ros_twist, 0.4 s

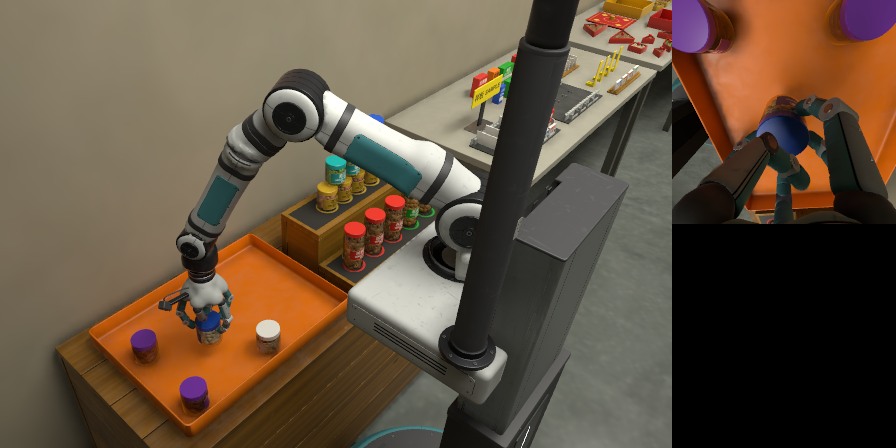R 543 252 116, 0 0 -100, 50 -87 0, 48, tips 0 28 100, 34 -12 148, 21 27 147, -20 27 146, -34 -12 148. Base. Camera -273 795 1141, 50 -62 -61, -76 -65 4

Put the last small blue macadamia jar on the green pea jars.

twist: {linear: {x: 0.024, y: -0.190, z: 0.183}, angular: {x: 0.00, y: -0.01, z: 0.93}}
gripper: {position: 0.034}
thumb: {thumb_x: 0.000, thumb_y: 0.000, thumb_z: 0.000}
index: {index_x: 0.000, index_y: 0.000, index_z: 0.000}
middle: {middle_x: 0.000, middle_y: 0.000, middle_z: 0.000}
ring: {ring_x: 0.000, ring_y: 0.000, ring_z: 0.000}
little: {little_x: 0.000, little_y: 0.000, little_z: 0.000}
cmd_vel: {linear: {x: 0.000, y: 0.000}, angular: {z: 0.000}}
